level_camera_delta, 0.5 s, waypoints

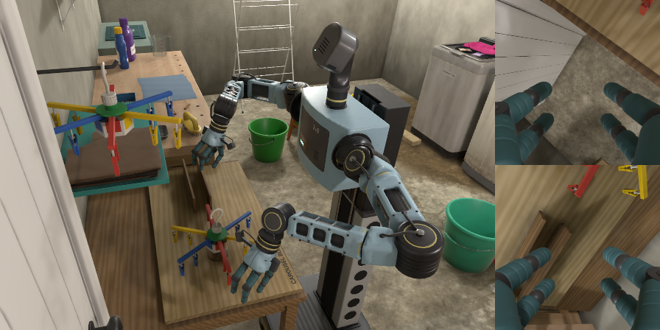R -142 731 1135, -35 92 -16, -58 -35 -74, 50, tips 18 -33 131, 19 33 131, -19 33 131, -19 -33 131. L 11 801 647, -33 92 -19, 58 36 73, 50, tips 19 33 131, 19 -33 131, -19 -34 131, -19 33 131. Base. Camera 1750, 1 54 84, 100 -1 0

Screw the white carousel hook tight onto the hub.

done
